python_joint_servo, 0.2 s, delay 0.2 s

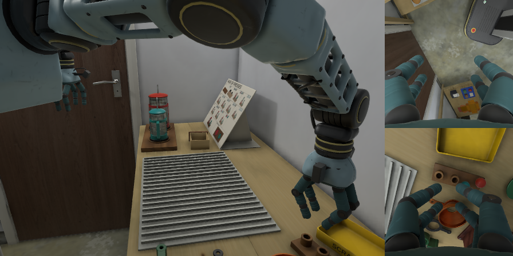R joints 73 106 -106 83 -81 58 -90, 247 -650 882, 1 -1 -100, -44 -90 0, 21, tips 19 -19 131, 19 19 131, -19 19 131, -19 -19 131. L joints 83 62 -88 126 -96 88 -101, 383 202 999, 0 0 -100, -97 -26 0, 80, tips 19 48 131, 19 -48 131, -19 -48 131, -19 48 131. Torso joints 762. Base. Camera -232 -595 1201, 86 41 -32, 43 -90 -1
right.servo_j([1.281, 1.851, -1.856, 1.453, -1.408, 1.010, -1.573])
right.gripper.move(0.021)
right.move_thumb(0.019, -0.019, 0.131)
right.move_index(0.019, 0.019, 0.131)
right.move_middle(-0.019, 0.019, 0.131)
right.move_ring(-0.019, -0.019, 0.131)
left.servo_j([1.443, 1.077, -1.538, 2.199, -1.670, 1.543, -1.756])
left.gripper.move(0.080)
left.move_thumb(0.019, 0.048, 0.131)
left.move_index(0.019, -0.048, 0.131)
left.move_middle(-0.019, -0.048, 0.131)
left.move_ring(-0.019, 0.048, 0.131)
torso.move(0.762)
base.move(0.000, 0.000, 0.000)

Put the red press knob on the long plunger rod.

right.servo_j([1.270, 1.689, -2.094, 1.020, -1.024, 0.920, -2.041])
left.servo_j([1.443, 1.077, -1.539, 2.198, -1.670, 1.543, -1.757])
